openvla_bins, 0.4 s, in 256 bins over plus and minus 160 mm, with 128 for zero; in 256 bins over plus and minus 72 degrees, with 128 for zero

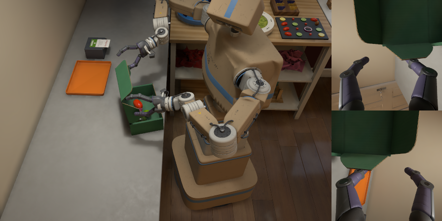R -207 -240 1503, -80 57 -17, -23 -56 -79, 87, tips 0 -52 146, 0 51 147. L -138 -18 1312, -96 6 27, 25 62 74, 86, tips 0 52 146, 0 -51 147. Base. Camera 1219, 0 -65 -76

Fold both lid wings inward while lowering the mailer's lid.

134 132 124 128 128 127 171 128 128 128 128 128 128 130 122 132 129 129 128 173 128 128 128 128 128 128 128 128 128
